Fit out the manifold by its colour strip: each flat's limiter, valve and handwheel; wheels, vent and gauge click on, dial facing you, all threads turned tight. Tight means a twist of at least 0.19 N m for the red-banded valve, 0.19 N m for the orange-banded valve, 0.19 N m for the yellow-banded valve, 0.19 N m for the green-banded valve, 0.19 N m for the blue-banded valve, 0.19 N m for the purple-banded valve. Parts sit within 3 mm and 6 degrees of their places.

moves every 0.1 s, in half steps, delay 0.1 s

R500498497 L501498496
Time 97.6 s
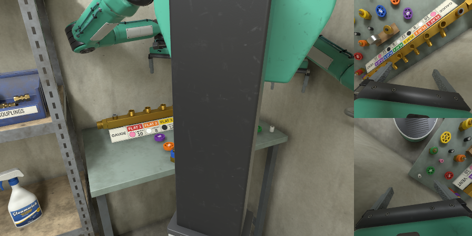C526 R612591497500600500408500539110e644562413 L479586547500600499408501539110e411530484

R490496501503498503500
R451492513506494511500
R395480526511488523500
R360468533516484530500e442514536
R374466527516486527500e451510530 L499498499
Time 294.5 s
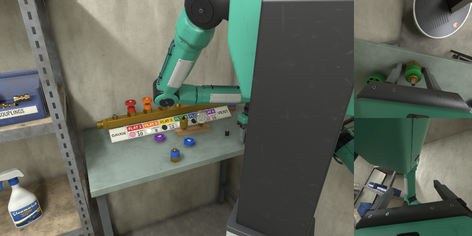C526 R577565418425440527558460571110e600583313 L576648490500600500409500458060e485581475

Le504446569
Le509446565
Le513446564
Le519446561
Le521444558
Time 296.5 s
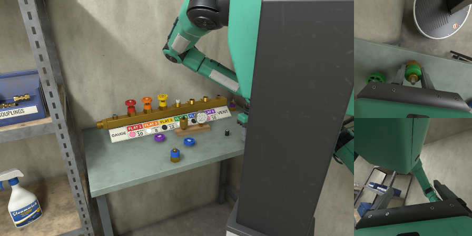C526 R577565418425440527558460571110e600583313 L576646490500600499409500458038e497547512

L466432520500490500500e453454507
L446430537500488500500e434442504
L431436547500486500500e421440495
L421442551500486500500e415442483
L420446553500486500500e416444476
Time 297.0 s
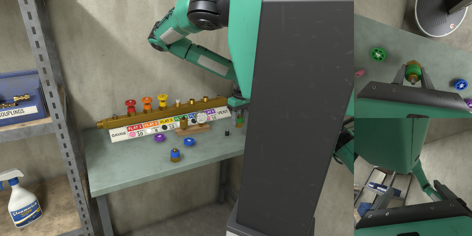C526 R577565418425440527558460571110e600583313 L563630500500600500414500449038e482535512

L418452554500486500500e419448471
L418456554500486500500e424450466
L415458557501486501500e428452462
L414460558500486503500
L413464557499486501500
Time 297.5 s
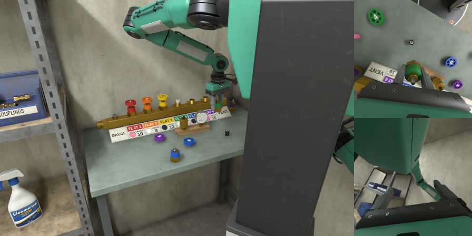C526 R577565418425440527558460571110e600583313 L540618516500600499421500438038e460521504

L413468557500486500500
L413470557501486501500
L411472558501486501500
L411478561500486500500
L411484558500486500500
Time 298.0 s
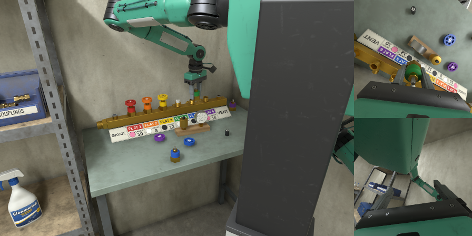C526 R577565418425440527558460571110e600583313 L516611532500600499430499428038e446512492

L418494554501488501500
L428504547501490501500
L448516533501492501500
L470522518501494501500
L489518506500496500500
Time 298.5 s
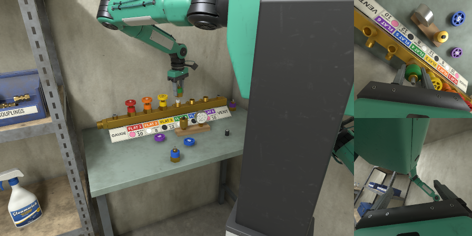C526 R577565418425440527558460571110e600583313 L497613545500600499438499422038e442510487

L497506500
hold
L500496497
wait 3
L504496496
hold
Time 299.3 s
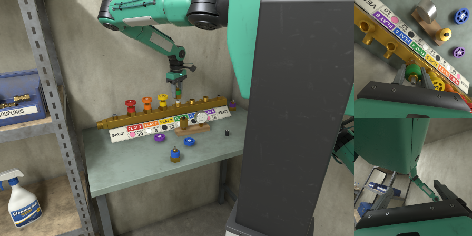C526 R577565418425440527558460571110e600583313 L496615546500600499439499421038e442510488

hold
L500498497
L500512497e507496510
L499526499e511500514
L500524500e509508508
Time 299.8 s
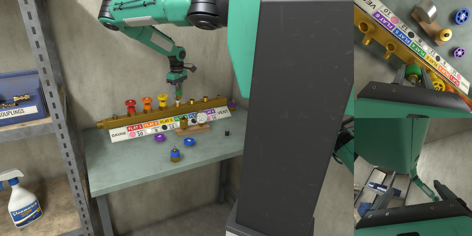C526 R577565418425440527558460571110e600583313 L496616546500600499439499421038e443510489

L501518496
L501514496
L500510497
L500504497
L501500496
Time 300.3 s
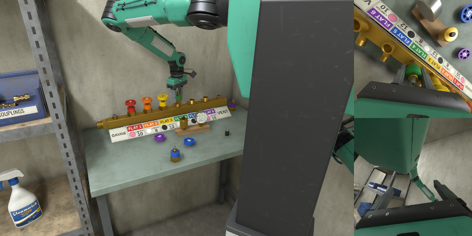C526 R577565418425440527558460571110e600583313 L496622546500600499439499421038e445512491

hold
hold
L500504497
L500512497
L500514497
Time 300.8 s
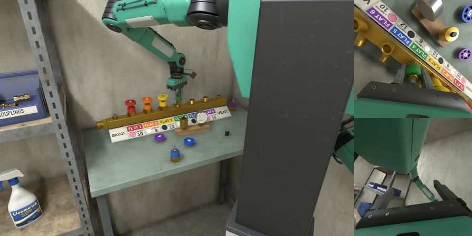C526 R577565418425440527558460571110e600583313 L496623546500600499439499421038e445513491

L500510497500506500500
L500504494500544500500
L500500494501584501500
L500500494500604500500
L500500494500608500500
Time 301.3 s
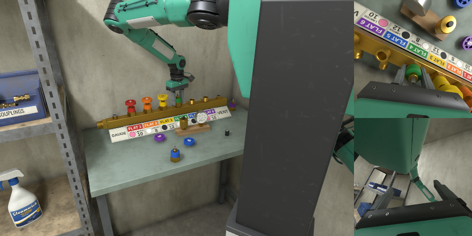C526 R577565418425440527558460571110e600583313 L496626546500600499423500436038e446514492

L500500494500608500500e501498501
L499500493500608500500
L499500493500608500500
L499500493500608500500
L499500493500608500500e501494504
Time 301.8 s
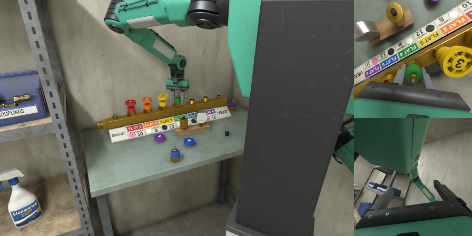C526 R577565418425440527558460571110e600582313 L497626546500600499404500529038e446514492

L496500493500608500500
L496500493500608500500
L496500493500608500500
L497500494500610500500
L496500496500608500500
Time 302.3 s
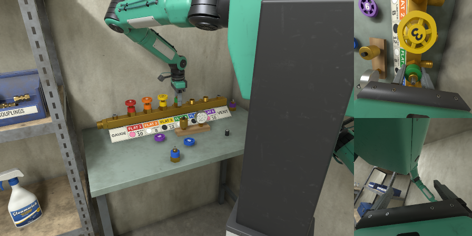C526 R577565418425440527558460571110e600583313 L497626546500600499482500598038e446513493

L496500496500608500500
L496500496500608500500e501496501
L497500497500608500500
L497500497500608500500
L497500497500608500500
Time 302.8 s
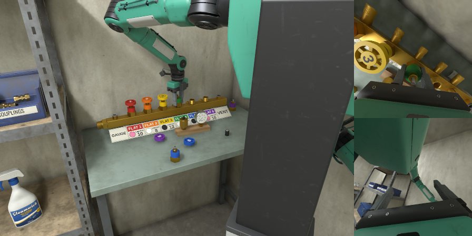C526 R577565418425440527558460571110e600583313 L497626546500600500573500568038e446513493

L499500499500608500500
L499500499500608500500e503498503
L500500497500602500500
L501500499500564500500
hold
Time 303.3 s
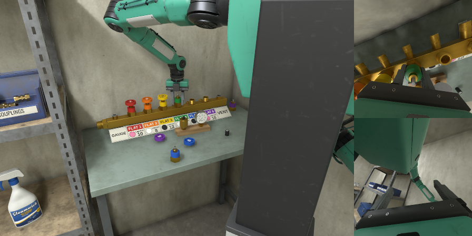C526 R577565418425440527558460571110e600582313 L497626545500600500597500477038e446513493

L501500499500504500500
hold
hold
L501496499
hold
hold
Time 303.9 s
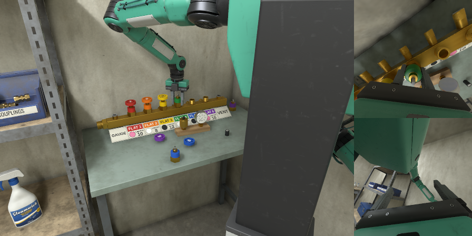C526 R577565418425440527558460571110e600582313 L496626545500600500594500467038e446513492

hold
L500496497
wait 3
L500496497500500500514
hold
hold
L503498497
hold
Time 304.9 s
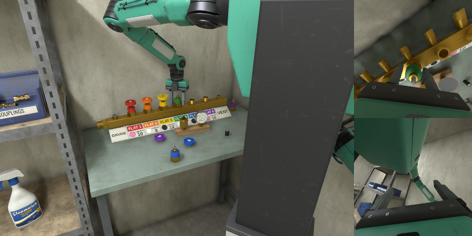C526 R577565418425440527558460571110e600582313 L496626545500600500594500467052e446513492

L501500499500472500500
L501502499500428500500
L503502497500402500500
L501498496500394500500
L500496497500392500500
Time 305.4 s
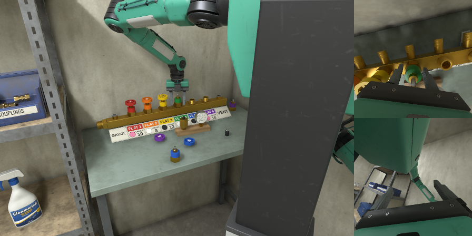C526 R577565418425440527558460571110e600582313 L497626546500600499599500511052e446513492

L500498497500392500500
L501498499500394500500e503500503
L501498499500392500500
L501496499500392500500
L501498496500392500500
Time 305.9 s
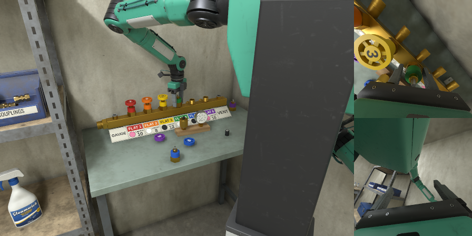C526 R577565418425440527558460571110e600582313 L497626546500600500544500590052e446514492

L501498496500392500500
L500498497500394500500e501500501
L500496497500394500500
L501496499500392500500
L500498497500392500500
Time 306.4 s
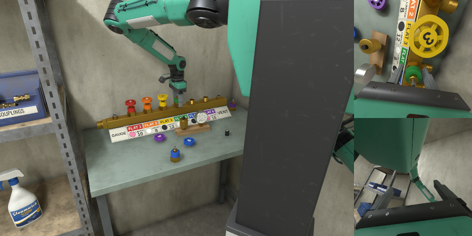C526 R577565418425440527558460571110e600582313 L497626546500600500448500585052e446514492

L500498497500392500500e503496506
L501498496500394500500
L501496499500394500500
L500496497500394500500
L500498497500392500500
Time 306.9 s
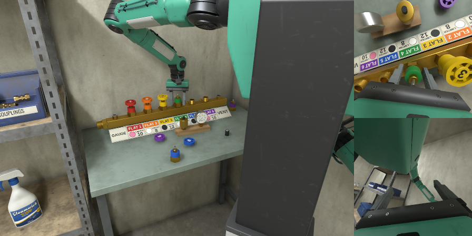C526 R577565418425440527558460571110e600583313 L497626546500600499400500502052e446514492

L501498496500392500500
L501498496500392500500
L500496497500392500500
L500498497500390500500e501496501
L501496499501392499500
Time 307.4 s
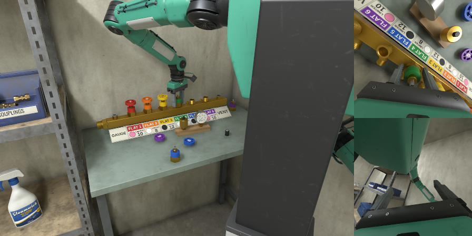C526 R577565418425440527558460571110e600583313 L497626545500600499437499422052e446515492

L501496499503394500500
L500498497500422500500
L501498499500462500500
hold
L501498496
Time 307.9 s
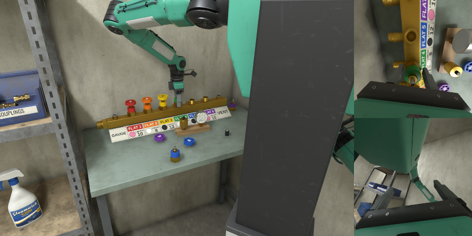C526 R577565418425440527558460571110e600582313 L497626546500600499519499402052e446515492

L501496496500502500476
hold
hold
hold
hold
L500498494500528500500
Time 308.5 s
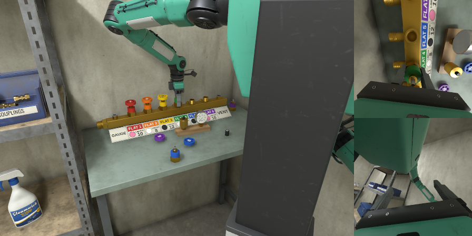C526 R577565418425440527558460571110e600582313 L497626546500600500519500402038e446515492

L500498494500572500500
L500498494500600500500
L500498494500608500500
L500498494500608500500e503498503
L500498494500610500500
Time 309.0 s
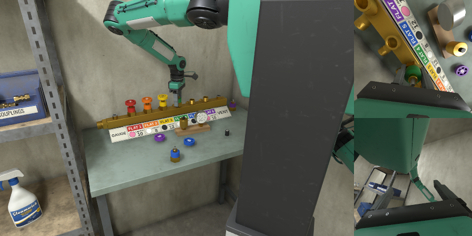C526 R577565418425440527558460571110e600582313 L497626546500600499457500410038e446515491

L500498494500610500500
L500498494500610500500
L500498494500610500500e503494506
L500498494500610500500
L500498494500608500500
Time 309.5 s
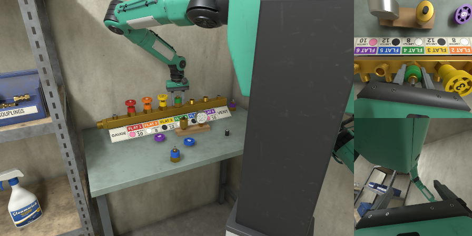C526 R577565418425440527558460571110e600582313 L497626546500600499401500489038e446514492

L500498494500610500500
L500498494500610500500
L500498494500608500500
L500498494500608500500
L500498494500610500500
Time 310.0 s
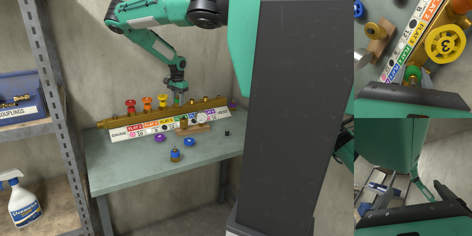C526 R577565418425440527558460571110e600582313 L497627546500600499437501578038e446514492

L500498494500610500500e501498501
L500498494500608500500
L500498494500610500500
L500498494500610500500
L500498494500610500500e503494506
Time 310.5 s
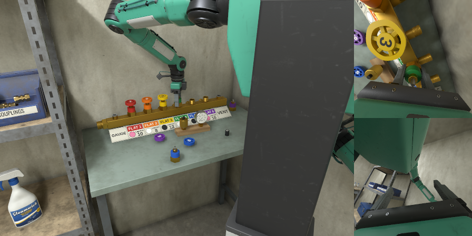C526 R577565418425440527558460571110e600582313 L497627546500600499532501595038e446514492

L500498494500608500500
L500498494500610500500
L500498494500610500500
L500498494500610500500
L500498494500610500500
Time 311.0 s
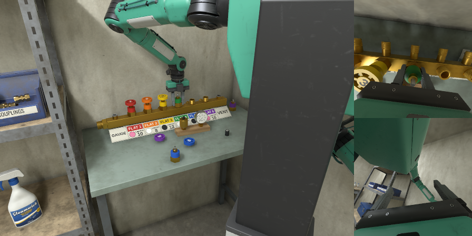C526 R577565418425440527558460571110e600583313 L497627546500600500597500523038e447513493

L500498494500580500500
L500498494500538500500
hold
hold
L500496497
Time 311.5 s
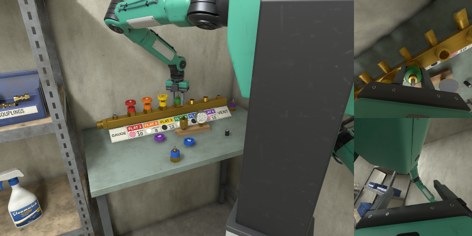C526 R577565418425440527558460571110e600583313 L497627546500600500594500467038e446514493

hold
hold
hold
L500498497
hold
hold
hold
L500498497500500500514
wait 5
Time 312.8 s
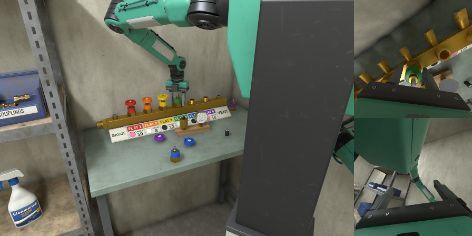C526 R577565418425440527558460571110e600583313 L496627546500600500594500467052e447514493

L503496497
L503496497500468500500
L501496496500424500500
L501498496500400500500
L501498496500394500500
L501498496500392500500
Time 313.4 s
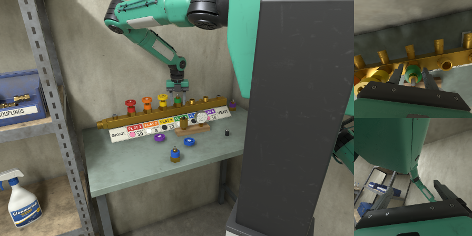C526 R577565418425440527558460571110e600583313 L497627546500600499599500512052e446514492

L500498497500392500500
L500496497500392500500e501498501
L500498497500392500500
L501498499500392500500
L501498499500392500500
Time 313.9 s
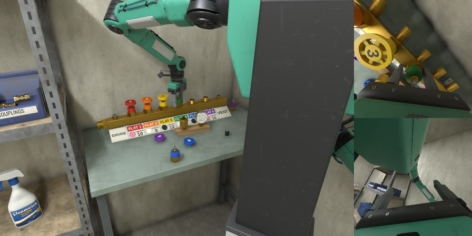C526 R577565418425440527558460571110e600582313 L497627546500600499542500591052e446514492

L500496497500392500500
L500496497500394500500e501496504
L501498496500392500500
L503496497500392500500
L500498497499392501500
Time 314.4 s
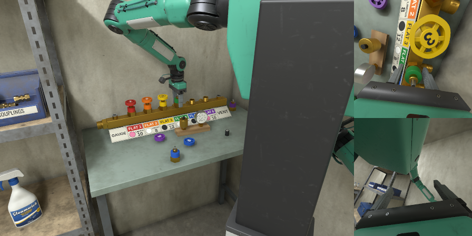C526 R577565418425440527558460571110e600583313 L497627546501600500446501584052e446514492

L500498497500394500500
L500498497500392500500
L500496497500392500500
L501496499500394500500
L501498499500392500500e503498503
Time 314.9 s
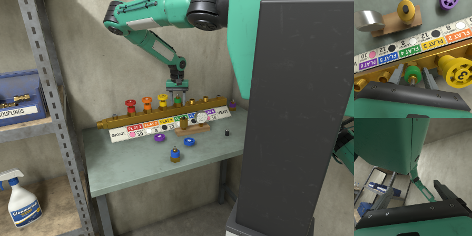C526 R577565418425440527558460571110e600583313 L497627546500600499400500499052e446515492

L501498499500392500500
L503498497500394500500
L501498496501394501500
L500496497501392501500
L500496497500392500500
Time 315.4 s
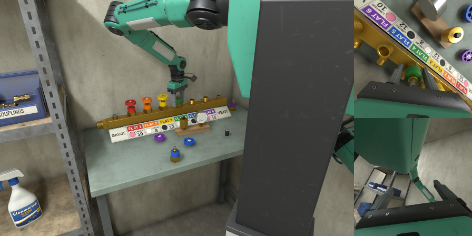C526 R577565418425440527558460571110e600583313 L497627546500600499447499415052e446515492

L500498497501394499500e500498500
L500498497500424500500
L501496499500468500500
hold
hold
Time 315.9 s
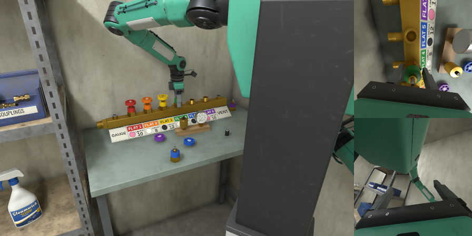C526 R577565418425440527558460571110e600582313 L497627546500600499518499402052e446515492

L500498497500500500476
hold
hold
hold
hold
L501498496500532500500
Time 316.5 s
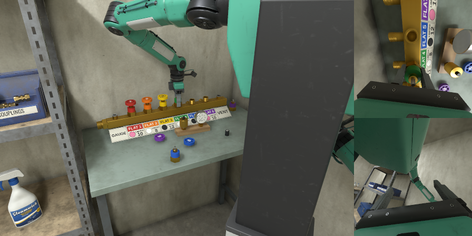C526 R577565418425440527558460571110e600582313 L497627546500600499519499402038e446515492

L501498496500576500500
L501498496500602500500
L501498496500608500500
L501498496500608500500e503494506
L501498496500608500500
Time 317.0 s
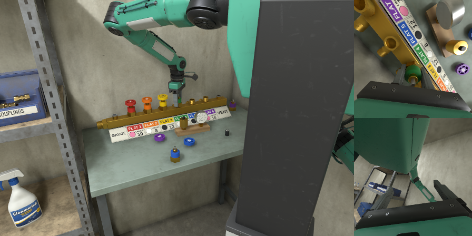C526 R577565418425440527558460571110e600582313 L497627546500600499454499411038e446516491

L501498496500608500500
L501498496500608500500
L501498496500608500500
L501498496500608500500
L501498496500608500500
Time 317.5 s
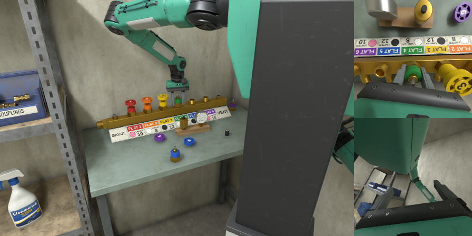C526 R577565418425440527558460571110e600583313 L497627546500600499400500491038e446515492

L501498496500608500500
L500498494500608500500e501496501
L500498494500608500500
L500498494500606500500
L501498496500608500500
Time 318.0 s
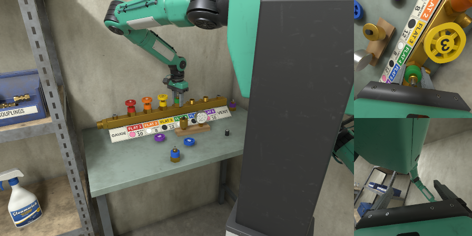C526 R577565418425440527558460571110e600582313 L497627546500600500440500580038e446515492

L501498496500608500500
L501498496500608500500e504494507
L501498496500608500500
L501498496500608500500
L501498496500608500500
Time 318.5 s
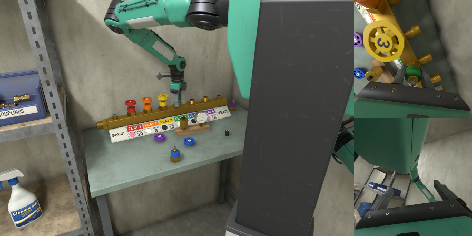C526 R577565418425440527558460571110e600583313 L497627546500600500535500594038e446514493

L501498496500606500500
L501498496500608500500
L501498496500608500500
L501498496500608500500
L501498496500606500500e503498503
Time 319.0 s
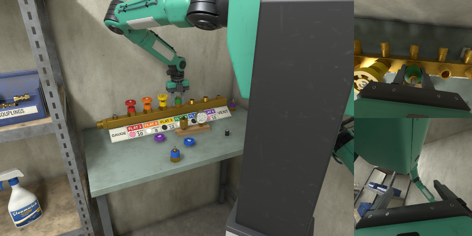C526 R577565418425440527558460571110e600583313 L497627546500600499598500521038e446514492

L501498496500576500500
L501498496500532500500
hold
hold
L501498496500500500514
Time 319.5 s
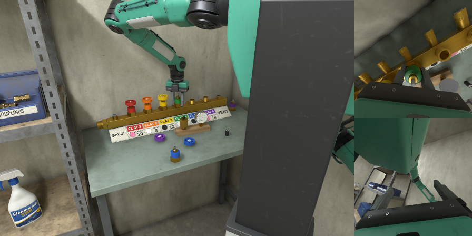C526 R577565418425440527558460571110e600582313 L497627546500600499594499467038e446514492

hold
hold
L501496499500470500500
L501498499500428500500
L501498499501404501500
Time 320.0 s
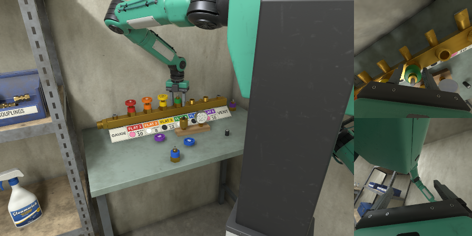C526 R577565418425440527558460571110e600583313 L497627546500600499597499475052e447514492

L501496499501398501500
L500496497500398500500e500498500
L500498497500398500500
L501498499500398500500
L500498497500398500500
